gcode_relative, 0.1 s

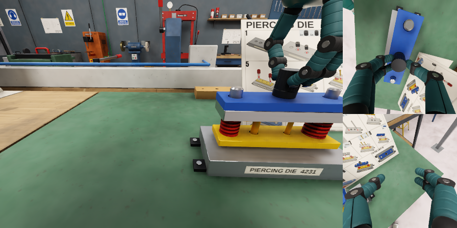R 575 -174 1073, 72 9 -69, 12 -99 0, 65, tips 0 -42 145, 12 40 147, -12 40 147. L 461 101 1013, 0 0 -100, 57 82 0, 22, tips 0 19 145, 12 -20 146, -12 -19 147. Base. Head 46 26. Camera 172 66 1053, 63 65 -44, 72 -70 0

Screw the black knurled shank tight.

T1 G91 G1 X0.0 Y0.0 Z0.0 A0.0 B0.0 C0.0 S65.7
T2 G91 G1 X0.4 Y-0.2 Z-0.9 A-0.2 B-0.2 C-12.4 S7.8
